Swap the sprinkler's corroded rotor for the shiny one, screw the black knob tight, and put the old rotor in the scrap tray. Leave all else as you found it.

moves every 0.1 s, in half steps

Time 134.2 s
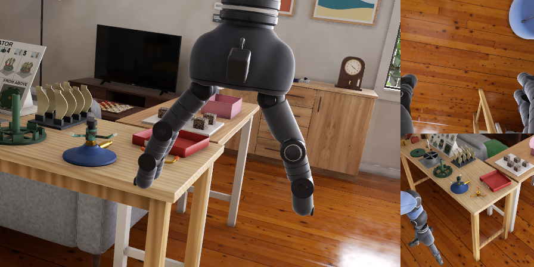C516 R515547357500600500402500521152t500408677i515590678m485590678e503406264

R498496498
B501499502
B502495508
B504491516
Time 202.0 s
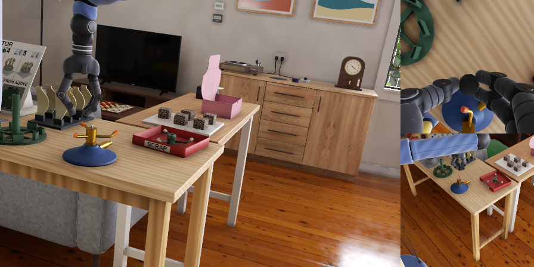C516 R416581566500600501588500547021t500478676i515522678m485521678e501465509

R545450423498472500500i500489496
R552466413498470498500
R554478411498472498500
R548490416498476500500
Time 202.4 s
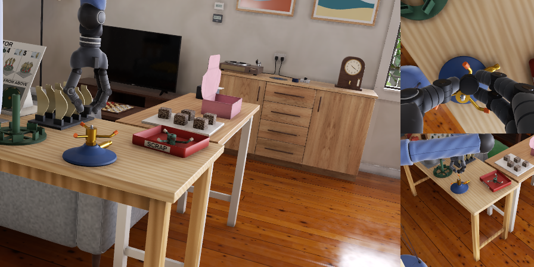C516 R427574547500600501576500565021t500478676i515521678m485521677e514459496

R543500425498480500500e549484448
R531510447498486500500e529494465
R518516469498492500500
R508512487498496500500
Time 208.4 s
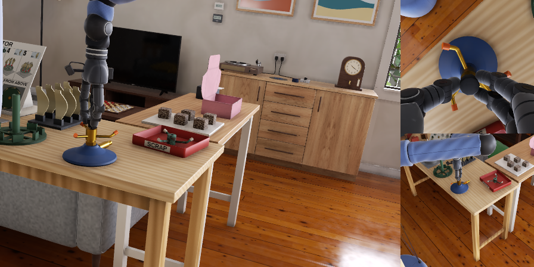C516 R433581537499600500461499592020t500479676i515522678m485521678e521457488

R495500497498592500500t500502500i500498500m500498500
R495500497500586500500t500499500i500501500m500501500
R497500496500556500500t500498500i500503500m500503500
R497500496500520500500t500497500i500504500m500504500
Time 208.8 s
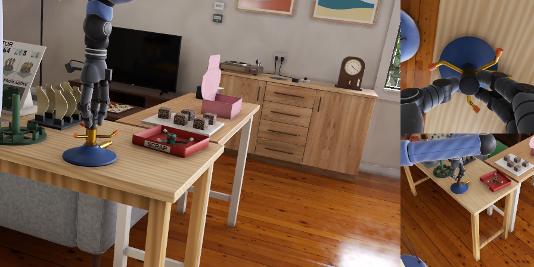C516 R433581537499600500516500599023t500477677i515523678m485523678e521456489

Rt500494500i500506500m500505500
Rt500494500m500505500
Ri500502500m500503500
R500496498500500500500
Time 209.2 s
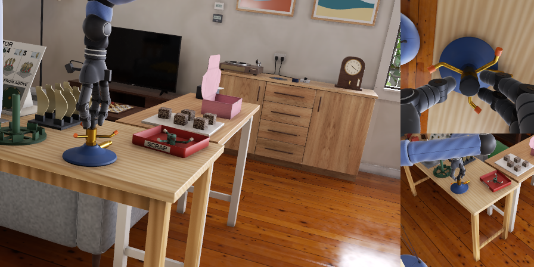C516 R433582537499600500520500598036t500470677i515529678m485529678e521457489

R502496498500482500500
R502496498500444500500
R502496498500418498500
R502496498500408498500
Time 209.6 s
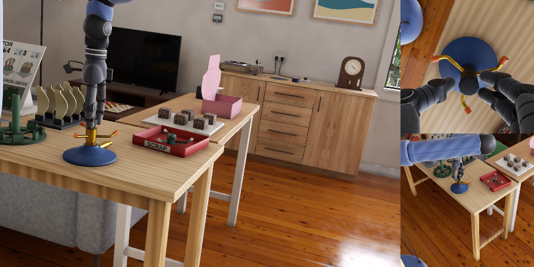C516 R433581538500600500483500599036t500470677i515529678m485529678e520456489

R502496498500406500500
R502496498500408500500
R502496498500408500500
R502496500500408500500e502506500
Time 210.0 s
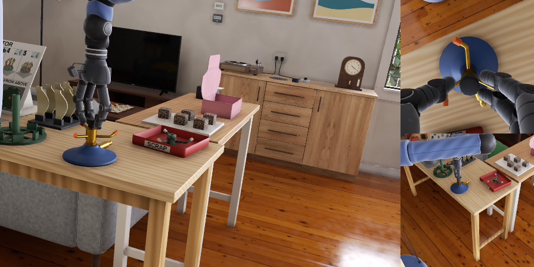C516 R433581538500600499422501563036t500470677i515529678m485529678e520455489

R500496500500408500500
R500496500500410502500
R500496500500408500500
R500494500502406500500
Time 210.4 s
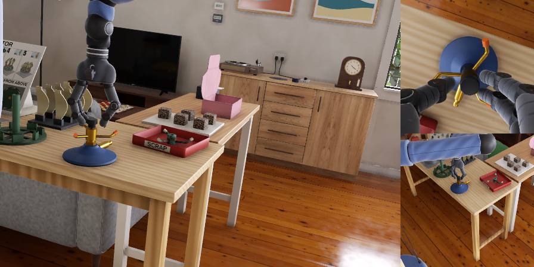C516 R434581538500600499400500497036t500470677i515529678m485529678e520456489

R500496498500406500500
R500496498500410500500
R498496500500410500500
R498496498500408500500
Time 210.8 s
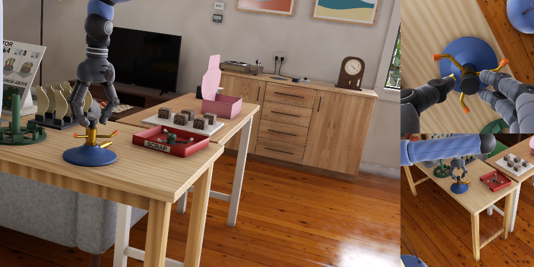C516 R434581539500600499427500432036t500470677i515529678m485529678e520455490

R498496498500408502500e500506500
R498496498502408502500
R498498498502408500500
R497498496500406500500
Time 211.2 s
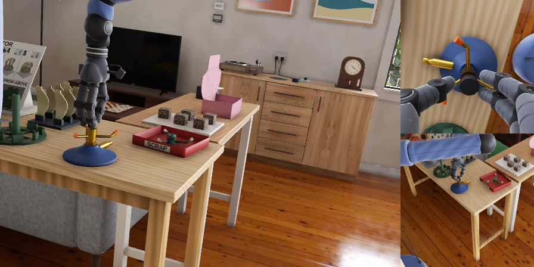C516 R433581539500600500489500401036t500470677i515529678m485529678e520456490

R497496496500408500500
R499496496500408500500
R497496496500410502500
R497498496500408502500
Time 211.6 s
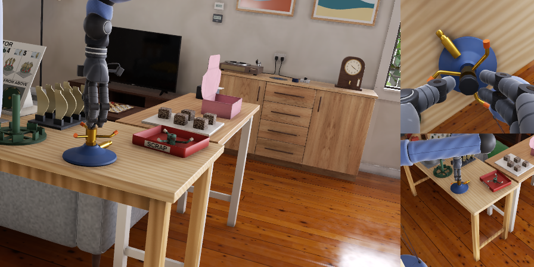C516 R433581539500600499557499418036t500470677i515529678m485529678e520455490

R499498494502408500500e502506500
R497496496502408500500
R497496496500408500500
R499498494500408500500
